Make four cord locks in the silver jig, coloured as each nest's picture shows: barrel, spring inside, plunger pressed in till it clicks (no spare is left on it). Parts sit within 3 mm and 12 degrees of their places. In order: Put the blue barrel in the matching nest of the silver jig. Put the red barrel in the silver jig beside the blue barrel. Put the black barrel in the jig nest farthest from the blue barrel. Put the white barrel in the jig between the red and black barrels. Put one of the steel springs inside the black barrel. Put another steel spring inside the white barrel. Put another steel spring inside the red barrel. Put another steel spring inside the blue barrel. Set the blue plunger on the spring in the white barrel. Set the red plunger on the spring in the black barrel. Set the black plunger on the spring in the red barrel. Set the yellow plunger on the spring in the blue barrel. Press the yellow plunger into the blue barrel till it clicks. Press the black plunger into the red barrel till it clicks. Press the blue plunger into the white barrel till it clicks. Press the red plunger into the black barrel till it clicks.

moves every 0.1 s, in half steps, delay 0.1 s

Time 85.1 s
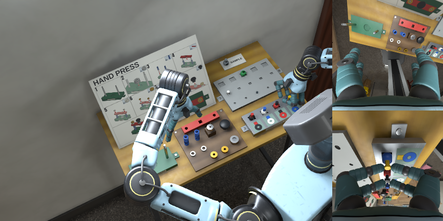C558 R575858474466593484543500410011t519487608i519514609m481512607r481488608e660783452 L479804424500600500577500564111t519566631i519434631m481434631r481566631e457760352

R500478497m500502501r500498501
R502478497t500499500
R502484497
R502490497t500499501m500501501r500499501
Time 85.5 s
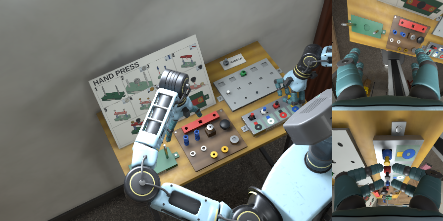C558 R575855474466593484543500410014t519485608i519516609m481515608r481485608e659779453 L479804424500600500577500564111t519566631i519434631m481434631r481566631e457760352

hold
hold
hold
Rt500505500i500495500m500495500r500505500
R500500497
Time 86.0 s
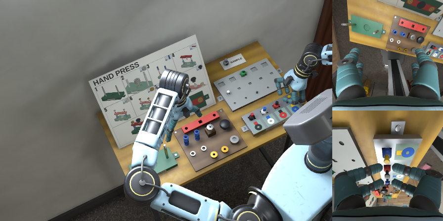C558 R575854474466593484543500410015t519484609i519516609m481515609r481485609e659776454 L479804424500600500577500564111t519566631i519434631m481434631r481566631e457760352

Rt500505500r500505500
R500502497t500505500i500495500m500495500r500505500
R500504497t500505500i500495500m500495500r500505500
R500508497t500505500i500495500r500505500
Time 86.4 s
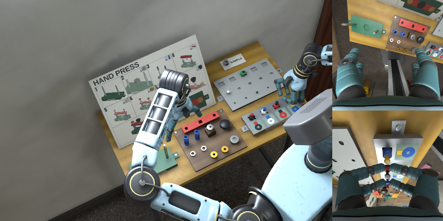C558 R575855474466593484543500410005t519490609i519511609m481511609r481490609e659778453 L479804424500600500577500564111t519566631i519434631m481434631r481566631e457760352

R500514497t500504500i500495500m500495500r500505500
R501520496t500501499i500498499m500498499r500502499
R501526496t500503498i500495497m500495497r500505496
R501528496t500505497i500493495m500492494r500508494
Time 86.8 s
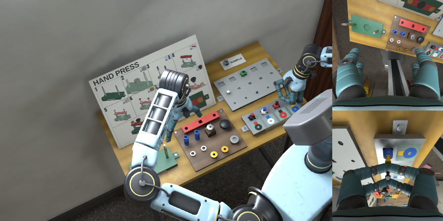C558 R574856474466593484543501410000t519494608i519507608m481507609r481494610e660784452 L479803424500600500577500564111t519566631i519434631m481434631r481566631e457760352

R500526497r500508494
R502522497
R504512498
R505502497
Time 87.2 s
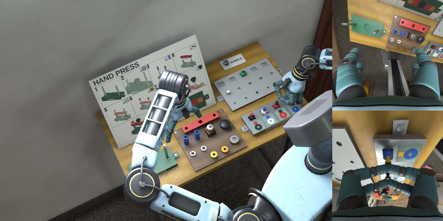C558 R574857474467593485543501410000t519495605i519506605m481506609r481495609e660788452 L479804423500600500577500564111t519566631i519434631m481434631r481566631e457760352

R502490497
R499480494
R484478488
R466480478i500493496
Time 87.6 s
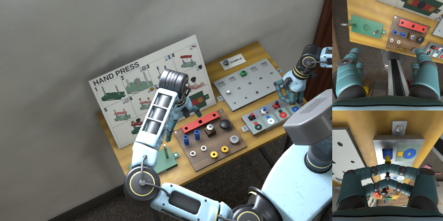C558 R574856474467593484543500410000t519495608i519506608m481506609r481495609e660784452 L479804424500600500577500564111t519566631i519434631m481434631r481566631e457760352

R447488471
R438494469
R449500475
R465506483i500493495
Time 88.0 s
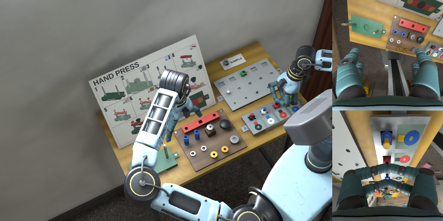C558 R568853471466593484543500410000t519495608i519506608m481506609r481495609e657797452 L479803424500600500577500564111t519566631i519434631m481434631r481566631e457760352

R485512490
R495516493t500502499i500497498m500497498r500503498
R500518497t500500499i500499500m500499499r500501499
R500522497t500499500m500500499
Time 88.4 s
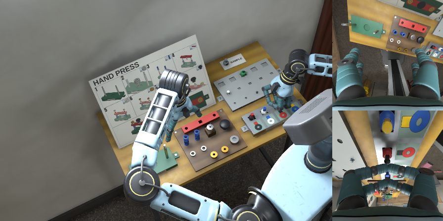C558 R562855469467593484543500410000t519495608i519506608m481506609r481495609e653802452 L479804424500600500577500564111t519566631i519434631m481434631r481566631e457760352

R498524499t500501500i500498499m500498498r500502498
R498528499t500503499i500495497m500494495r500506495
R500528500t500504499i500493497m500492494r500507494
R500524500
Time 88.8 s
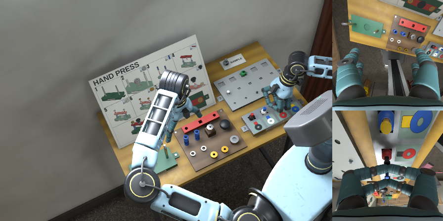C558 R562857468467593485543501410000t519495606i519507606m481506608r481494608e653804452 L479803423500600500577500564111t519566631i519434631m481434631r481566631e457760352

R502512501r500507495
R503502500i500493500m500493496
R501490498
R498480496i500493499
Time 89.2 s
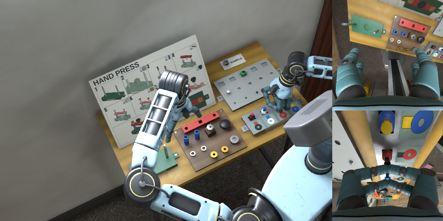C558 R562857468468593485543501410000t519496605i519506605m481506608r481495608e652804452 L479804424500600500577500564111t519566631i519434631m481434631r481566631e457760352

R483478489t500504499m500493495
R465480480i500493496
R447488471i500493495
R439494467
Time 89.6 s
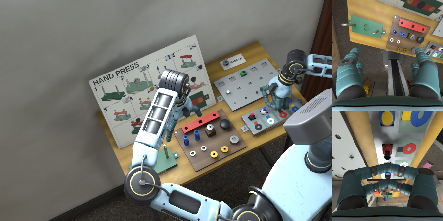C558 R561854468467593484543500410000t519495608i519506608m481505608r481494608e651805453 L479804424500600500577500564111t519566631i519434631m481434631r481566631e457760352

R451500474
R470506484
R486512492
R497516495t500502499i500497498m500497498r500503498
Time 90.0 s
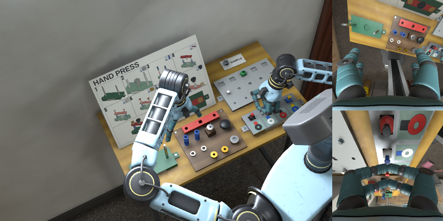C558 R551854463467593484543500410000t519495608i519506608m481505608r481494608e643812454 L479804424500600500577500564111t519566631i519434631m481434631r481566631e457760352

R500518497t500500499i500499499m500500499r500501499
R498522499i500500499
R498526499t500501499i500498498m500498498r500502498
R498528499t500503499i500495498m500494496r500506496
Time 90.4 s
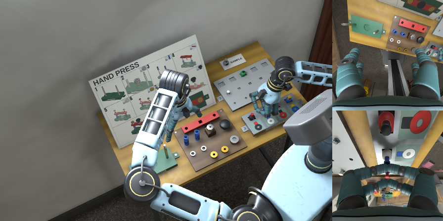C558 R550856463466593484543500410000t519495607i519506607m481507608r481494609e643813453 L479803424500600500577500564111t519566631i519434631m481434631r481566631e457760352

R498526499t500504500i500493498m500493495r500507495
Rm500493495
R501514498m500493495r500507495
R503504500
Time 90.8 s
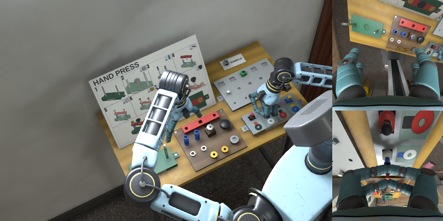C558 R550857463467593485543501410000t518495605i519506604m481506608r481495608e642813454 L479803423500600500577500564111t519566631i519434631m481434631r481566631e457760352

R501492498
R498482496
R484478488i500493497
R466478478i500494496m500494496r500506496
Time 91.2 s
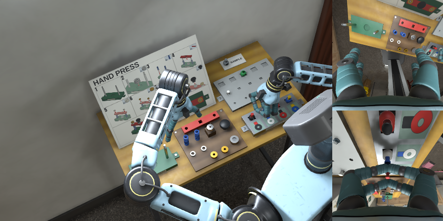C558 R550856463467593485543500410000t519495607i519506607m481506608r481495608e642813454 L479804424500600500577500564111t519566631i519434631m481434631r481566631e457760352

R447486471t500504497i500493496m500493496r500507496
R438494469i500493495r500507495
R450502473m500493495
R470508484
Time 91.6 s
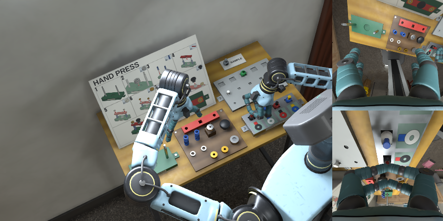C558 R542853459467593484543500410000t519495608i519506608m481506608r481495608e634817455 L479803424500600500577500564111t519566631i519434631m481434631r481566631e457760352

R487512490
R498514496t500503498i500495497m500495497r500505497
R500518497t500500499i500499499m500499499r500501499
R498522499m500500499r500500499
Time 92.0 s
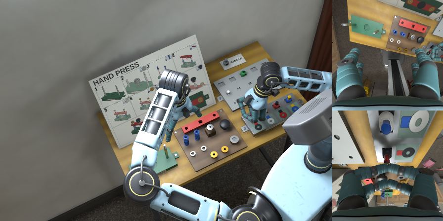C558 R538855457467593484543500410000t519495608i519506608m481506608r481495608e631819455 L479803424500600500577500564111t519566631i519434631m481434631r481566631e457760352

R498524499i500498499m500498498r500502498
R498528499t500503500i500495498m500494496r500506496
R497526500t500504500i500493498m500493495r500507495
Rm500493495r500507495
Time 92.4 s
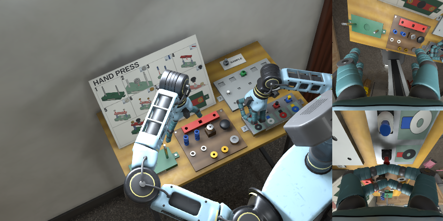C558 R538857457467593485543501410000t518495605i519506605m481506608r481494608e631819454 L479803423500600500577500564111t519566631i519434631m481434631r481566631e457760352

R501514498m500493495r500507495
R503504500
R503492500
R503480500
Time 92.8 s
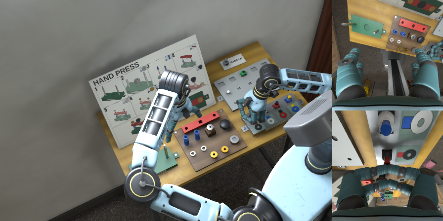C558 R538857457468593485543501410000t518496605i519506605m481506608r481495608e630819455 L479804424500600500577500564111t519566631i519434631m481434631r481566631e457760352

R502474497t500504499i500493497
R502470497
hold
R501490498
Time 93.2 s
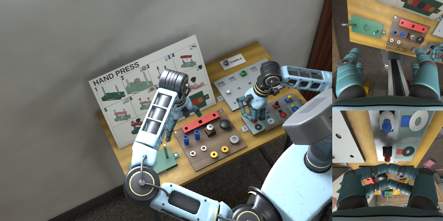C558 R538854457467593484543500410000t519495608i519506608m481506608r481495608e630819455 L479804424500600500577500564111t519566631i519434631m481434631r481566631e457760352

hold
hold
R501498498
Rt500502499i500497498m500497498r500503498
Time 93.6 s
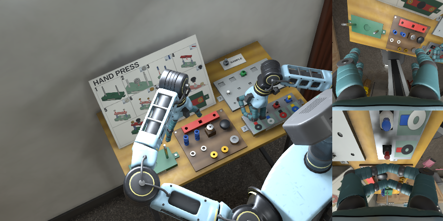C558 R538852457466593484543500410000t519495608i519506608m481506608r481495608e630818456 L479804424500600500577500564111t519566631i519434631m481434631r481566631e457760352

R501492498t500499499i500500499m500500499r500500499
R501482498t500490501i500509501m500509501r500491501
R508468506t500481502i500518502m500518502r500482502
R521454519t500480502i500520502m500520502r500480502
R537448540
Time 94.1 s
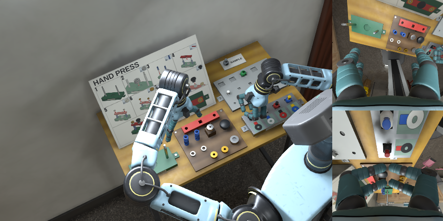C558 R538849457466593484543500410009t519487609i519513609m481512609r481488609e630817456 L479804424500600500577500564111t519566631i519434631m481434631r481566631e457760352

R559450561i500508500e539466508
R573456578i500503500m500503500
R582462587
R577466583t500500501i500500501r500500501
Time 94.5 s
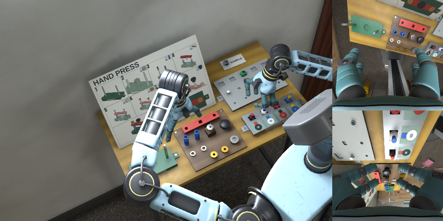C558 R547841467466593484543500410036t519474611i519526611m481526611r481474611e637812458 L479804424500600500577500564111t519566631i519434631m481434631r481566631e457760352

R567472573t500500501i500500501r500500501
R552478556t501500500i500500501r500500501
R537484540t500500499i500500499r500500499
R524490524i500500499r500500499
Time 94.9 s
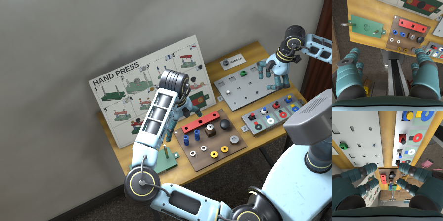C558 R559836480466593484543500410037t519474611i519526611m481526611r481474611e645804458 L479803424500600500577500564111t519566631i519434631m481434631r481566631e457760352

R513494510
hold
hold
hold
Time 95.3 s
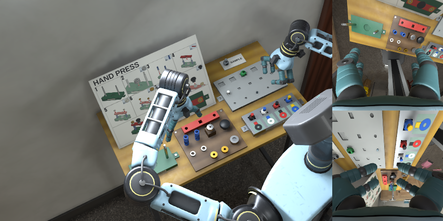C558 R562835484466593484543500410036t519474610i519526610m481526611r481474611e646802458 L479804424500600500577500564111t519566631i519434631m481434631r481566631e457760352

hold
hold
R498500499
hold
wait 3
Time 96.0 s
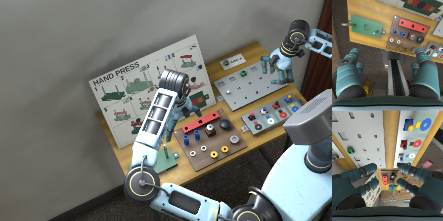C558 R562835484466593484543500410036t519474610i519526610m481526611r481474610e646802458 L479804424500600500577500564111t519566631i519434631m481434631r481566631e457760352

hold
hold
hold
hold
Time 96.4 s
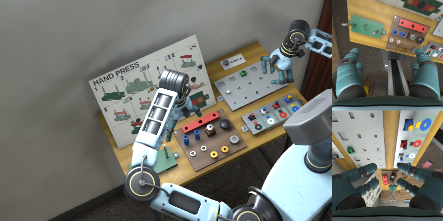C558 R562835484466593484543500410036t519474610i519526610m481526611r481474610e646802458 L479804424500600500577500564111t519566631i519434631m481434631r481566631e457760352

hold
hold
hold
hold
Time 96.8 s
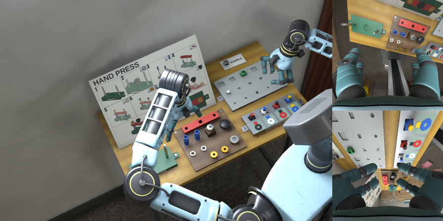C558 R562835484466593484543500410036t519474610i519526610m481526611r481474610e646802458 L479804424500600500577500564111t519566631i519434631m481434631r481566631e457760352

done
